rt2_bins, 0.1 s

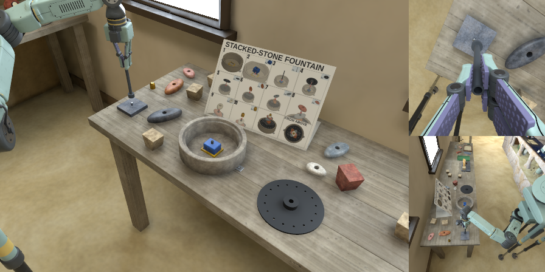R 736 63 214, 0 0 -100, 49 -87 0, 9. Base. Camera 123 -852 785, 57 49 -66, 65 -76 0

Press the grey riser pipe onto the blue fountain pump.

0 128 112 131 128 128 141 254 128 128 128
